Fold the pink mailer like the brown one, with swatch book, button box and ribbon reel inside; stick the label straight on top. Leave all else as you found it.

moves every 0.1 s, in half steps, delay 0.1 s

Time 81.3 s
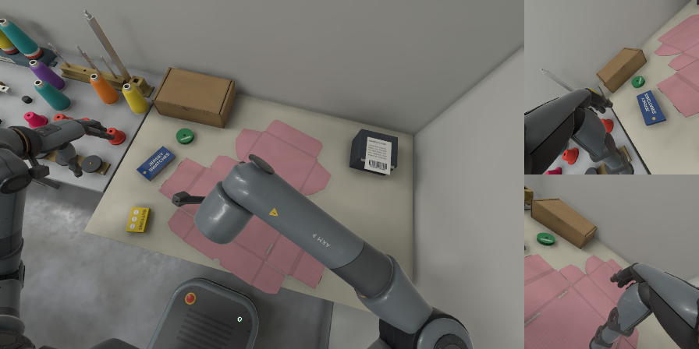C566 R494636301500600499535501594096t517487622i529606624m506607625r482607621e561599232 L397638326501600500465500406096t517513622i529394623m506393625r482393621e353654251

hold
R500496500 L500496500
R500486500e500486500 L500486500e500486500
R500472500e500472500 L500472500e500472498
R500460498e500460500 L500460498e500460500
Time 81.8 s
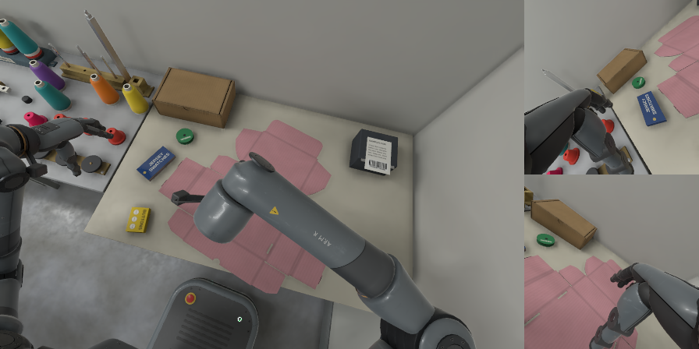C566 R494634301500600499535501593096t517487622i529606624m506607625r482607621e561598232 L397636326501600500465500406096t517513622i529394623m506393625r482393621e353653251

R500452498e500456500 L500452498e500456504
R500448500e500454500 L500448500e500454506
R500452500e500454500 L500452500e500454504
R500458500e500458500 L500458500e500458500
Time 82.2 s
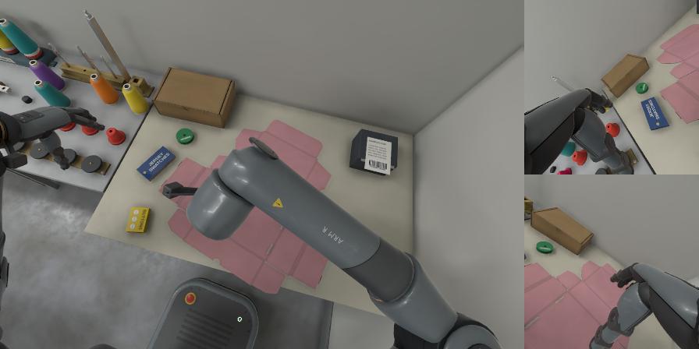C566 R494623301500600499535501594096t517487622i529606624m506607625r482607621e561588232 L397625326501600500465500407096t517513622i529394623m506393625r482393621e353643252

R500460500e500460500 L500458500e500458500
R500460500e500460500 L500460500e500458500
R500460500e500458500 L500460500e500460498
R500458500e500458500 L500460500e500460500
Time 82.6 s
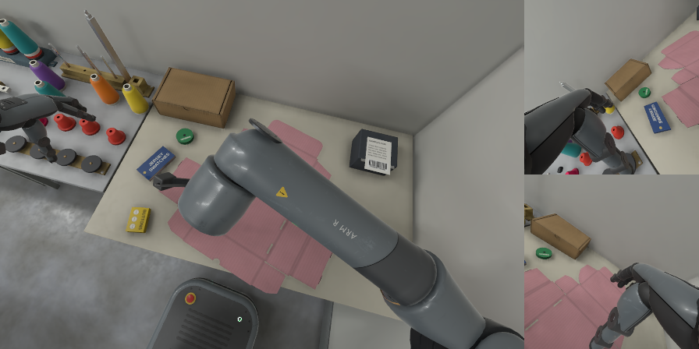C566 R494614301500600499535501594096t517487622i529606624m506607625r482607621e561579233 L397616326501600500465500406096t517513622i529394623m506393625r482393621e353634252

R500460500e500460500 L500460500e500460500
R502460500e500460500 L500460500e500460500
R500462498e500462500 L500462500e500460498
R500464498e500462500 L500464498e500462496
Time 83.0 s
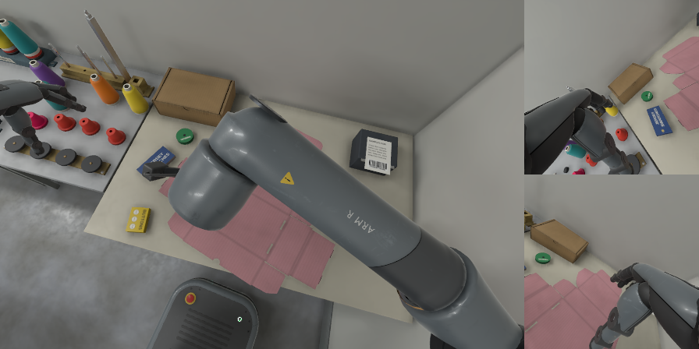C566 R494606301500600499535501593096t517487622i529606624m506607625r482607621e561570233 L397608326501600500465500406096t517513622i529394623m506393625r482393621e353625252

R500470500e502464500 L500470498e499466492
R500482500e502476500 L500482500e500476494
hold
hold
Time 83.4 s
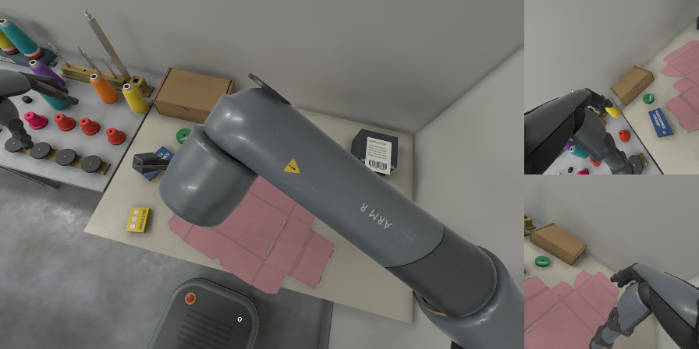C566 R494600301500600499536501593096t517487622i529606623m506607625r482607621e561563232 L397602326500600500465500406096t517513622i529394623m506393625r482393621e353618250

hold
hold
hold
B498500496
B490500483
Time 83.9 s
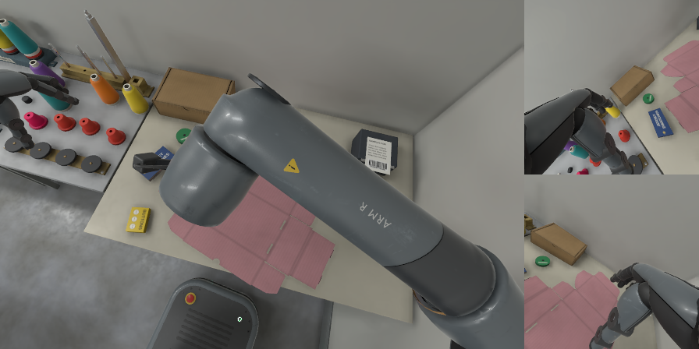C566 R494600301500600499535501594096t517487622i529606623m506607625r482607621e561563232 L397602326501600500465500406096t517513622i529394623m506393625r482393621e353618250

R502498498 L502498498 B479501464
L503494494 B471501449
R503494490 B469502447
B473501456
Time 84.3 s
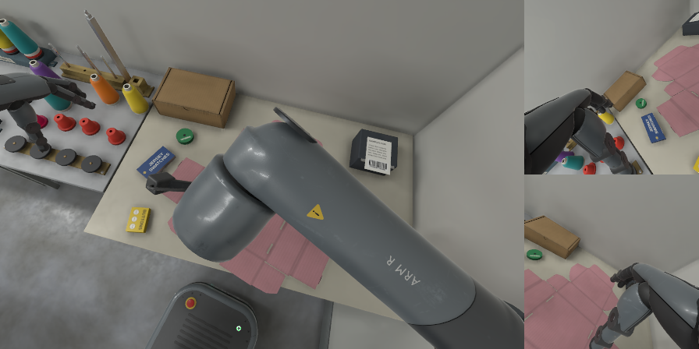C566 R501600290500600499544501590096t517487622i529606623m506607625r482607621e562563215 L407602323501600500456500410096t517513622i529394623m506393625r482393621e356618252

B483501473
L496506509
R499504511 L496506509
hold
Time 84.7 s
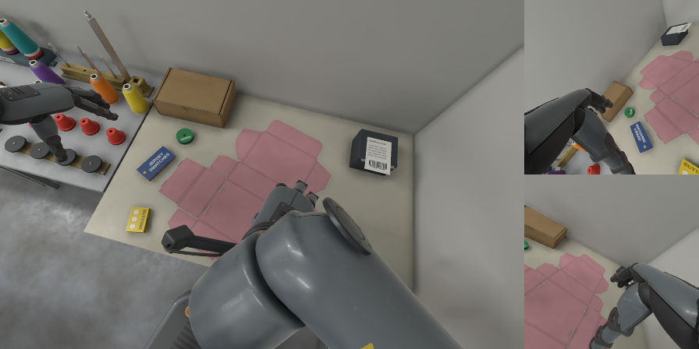C566 R508599275500600500552500585096t517487622i529606623m506607625r482607621e562563196 L417601318500600501448501415096t517513622i529394623m506393625r482393621e360618253

hold
hold
R499498496
hold
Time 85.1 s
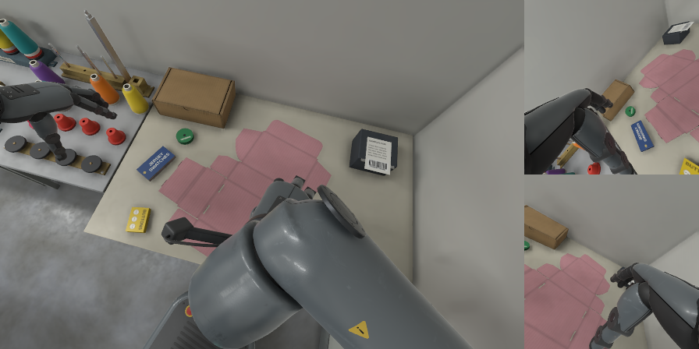C566 R507600277500600499552501586096t517487622i529606623m506607625r482607621e562563197 L416602318501600500449500414096t517513622i529394623m506393625r482393621e359618252

hold
hold
hold
E496498
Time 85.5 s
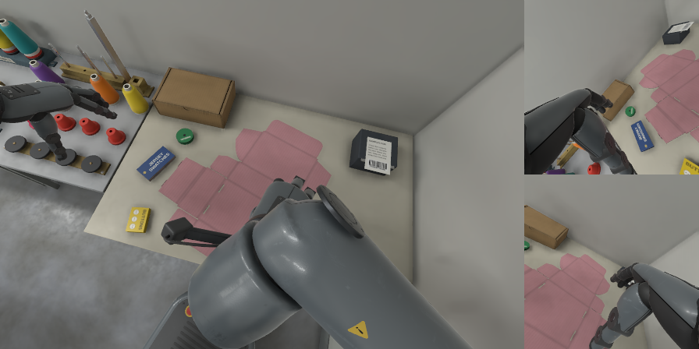C566 R507600277500600499552501586096t517487622i529606623m506607625r482607621e562563197 L416602319501600500448500414096t517513622i529394623m506393625r482393621e359618252

E482492
E468486
E464485
hold
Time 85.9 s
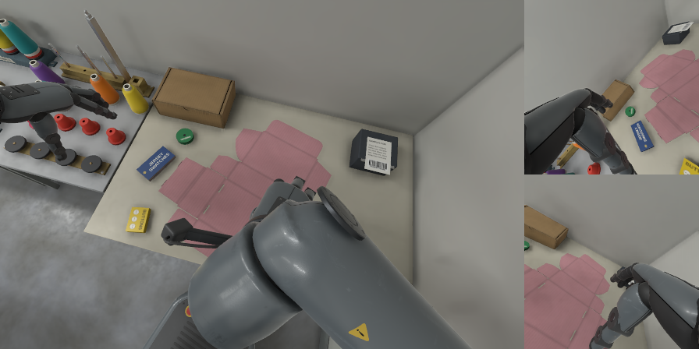C566 R507600277500600499552501586096t517487622i529606623m506607625r482607621e562563197 L416602319501600500448500414096t517513622i529394623m506393625r482393621e359618252

hold
hold
hold
hold
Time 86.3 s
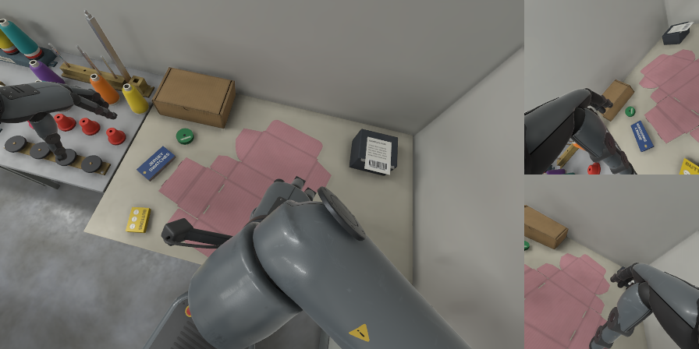C566 R507600277500600499552501586096t517487622i529606623m506607625r482607621e562563197 L416602319501600500448500414096t517513622i529394623m506393625r482393621e359618252

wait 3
Lm500513500r500505501
Lm500539491r502527499
Li500501500m500556469r505559479
Lm500547455r504559453
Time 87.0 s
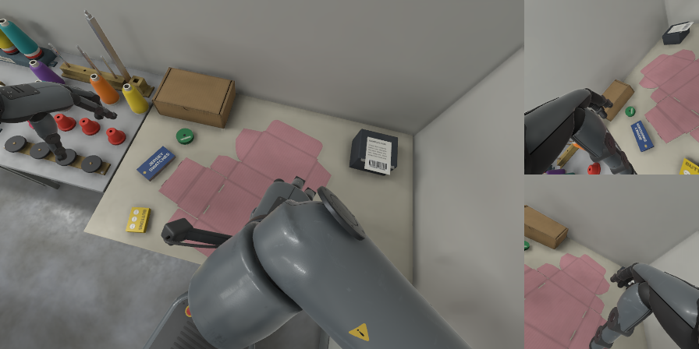C566 R507600277500600499552501586096t517487622i529606623m506607625r482607621e562563197 L416602319501600500448500414089t517513622i529394624m506420621r484411622e359618252

Lm500524461r502536449
hold
hold
Lm500500498r500500496
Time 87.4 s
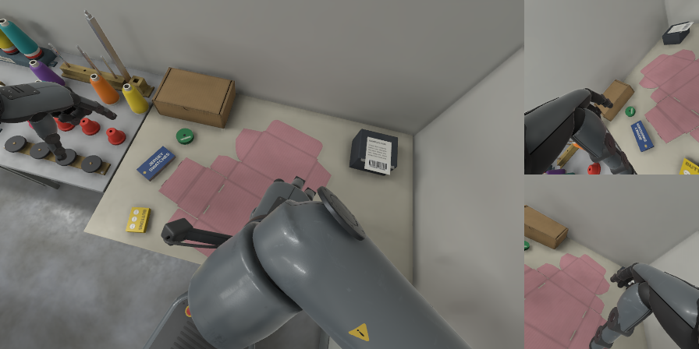C566 R507600277500600499552501586096t517487622i529606623m506607625r482607621e562563197 L416602319501600500448500414071t517513622i529395624m506456577r487460571e359618252

hold
Rm500487500r500495501
Rm500461491r502473499
Ri500499500m500444469r505441478
Rm500453455r504441453
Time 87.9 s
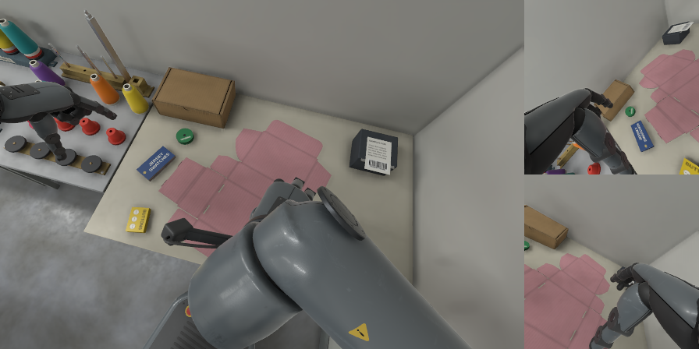C566 R507600277500600499552501586095t517487622i529606623m506591624r483598622e562563197 L416602319501600500448500414071t517513622i529395624m506456575r487460567e359618252

Rm500476461r502465448
hold
Rr500499491
Rm500500498r500500497
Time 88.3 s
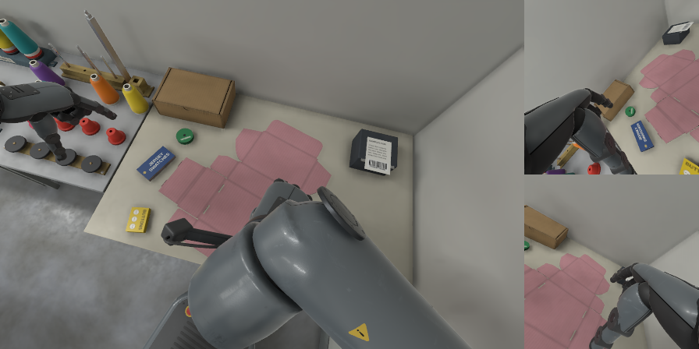C566 R507600277500600499552501586071t517487622i529605624m506544577r487540570e562563197 L416602319501600500448500414071t517513622i529395624m506456575r487460567e359618252

Rm500500499
R495504498499500503500
R487510495498500510500
R475518491495500519500
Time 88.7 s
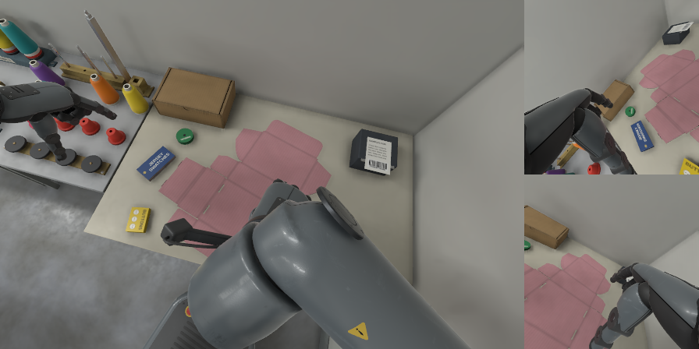C566 R507600276498600499552502586071t517487622i529605624m506544575r487540567e562563197 L416602319501600500448500414071t517513622i529395624m506456575r487460567e359618252

R464526487492500527500e503518497
R451530482491502534500e503520497
R440530478488504544500e506528493
R429528472483506553500e507538491
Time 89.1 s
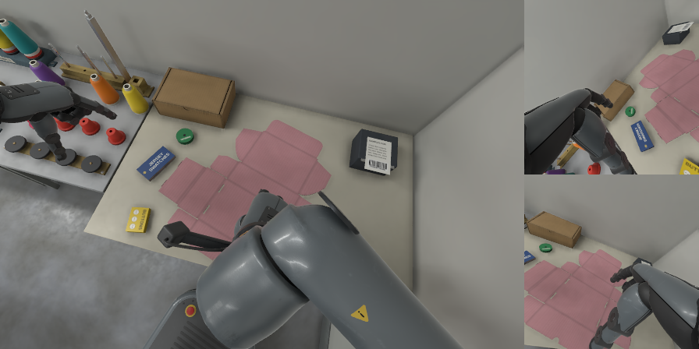C566 R497606273476597493550519584071t517487622i529605624m506544575r487540567e562567197 L416602319501600500448500414071t517513622i529395624m506456575r487460567e359617252

R423520468480510561500e504544489
R416510466478514570500e503550486
R414496467472520577500e505550481
R416480471464526583500e502558480
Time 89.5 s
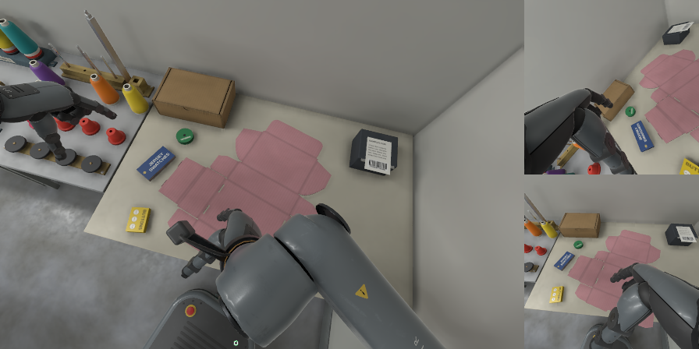C566 R478609266433573484540553575071t517487622i529605624m506544575r487540567e563576194 L416602319501600500448500414071t517513622i529395624m506456575r487460567e359618253

R426464480458532590500e499562477
R440450491451538593500e498566470
R461438506443542596500e496568465
R486432528437548601500e492570462
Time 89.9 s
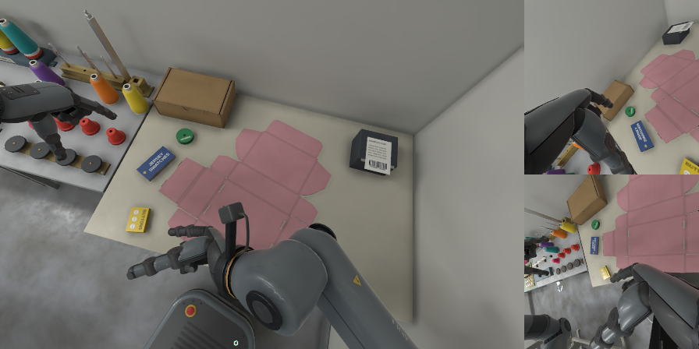C566 R461598263401511493507590543071t517487622i529605624m506544575r487540567e563589190 L416602319501600500448500414071t517513622i529395624m506456575r487460567e360618252

R511438552431552603500e486572462
R534456579431556603500e481572465
R548486597437558592500e474568474
R553520603444560578500e468564486
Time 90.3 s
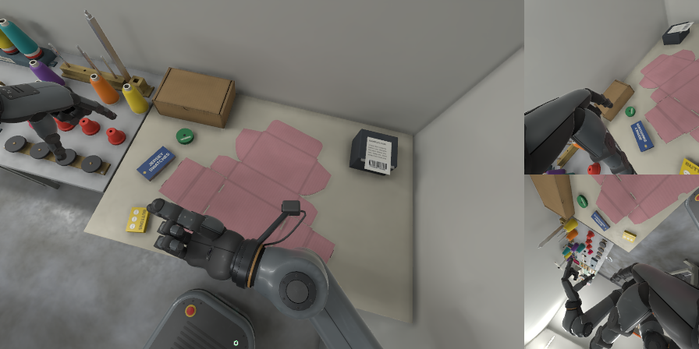C566 R466584278425449541446584506071t517487622i529605624m506544575r487540567e560603182 L416602319501600500448500414071t517513622i529395624m506456575r487460567e359618253

R554550601449560563500e465558493
R554582590449560553500e463552496
R550612576445560543500
R543638555439556535500
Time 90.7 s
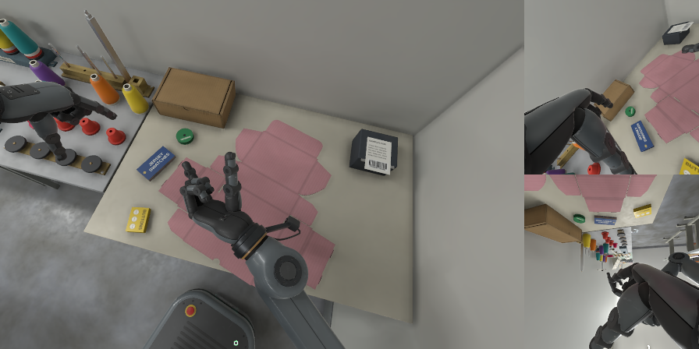C566 R478594298471448580419558509071t517487622i529605624m506544575r487540567e553615181 L416602319501600500448500414071t517513622i529395624m506456575r487460567e359618252

R539654535433554531500e462540497
R538656517430552530500e462536499
R540644502426550536500e467528503
R550616494426552547500e475518508
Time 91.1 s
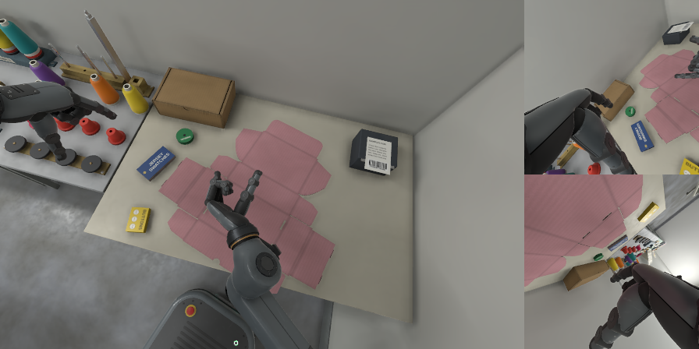C566 R490632307521499598411542520071t517487622i529605624m506544575r487540567e545624180 L416602319501600500448500414071t517513622i529395624m506456575r487460567e359618252

R556582489428556559500
R555548485434556565500
R543522484442554564500
R530506478446550562500e499492522
